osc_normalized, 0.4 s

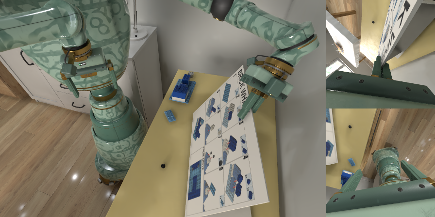R 283 35 272, 0 0 -100, 0 -100 0, 110. L 504 417 249, 28 -60 -75, 36 79 -49, 3. Base. Camera 766 149 646, -66 13 -74, 26 96 -7

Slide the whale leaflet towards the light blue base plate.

[0.000, 0.000, 0.000, 0.000, 0.000, 0.000, -1.00, -0.359, 0.263, 0.004, 0.002, -0.004, 0.007, 0.99, 0.000, 0.000, 0.000]
